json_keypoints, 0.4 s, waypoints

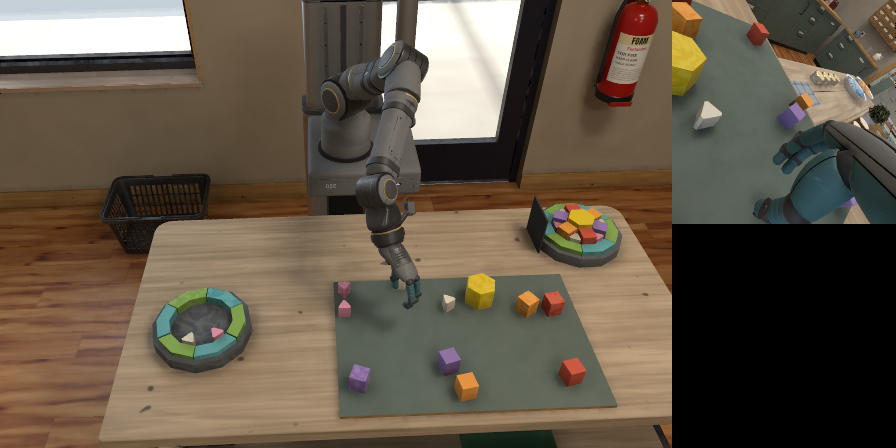R 601 87 77, -5 -3 -100, 91 42 -6, 36, tips 12 15 105, 20 64 106, 6 64 106. Base. Camera 1418 -65 974, -75 2 -66, 4 100 -1
{"arm": {"points": [606.8, 90.5, 196.9, 575.0, 75.1, 78.8, 626.0, 98.8, 75.5], "thumb": [12.5, 14.7, 104.7], "index": [20.3, 63.5, 105.8], "middle": [5.7, 63.8, 105.7]}, "base": [0.0, 0.0, 0.000]}

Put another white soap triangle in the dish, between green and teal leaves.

{"arm": {"points": [594.5, 182.4, 195.2, 561.0, 161.5, 78.4, 609.0, 190.9, 73.1], "thumb": [12.8, 14.0, 104.7], "index": [20.2, 64.1, 105.7]}, "base": [0.0, 0.1, 0.000]}
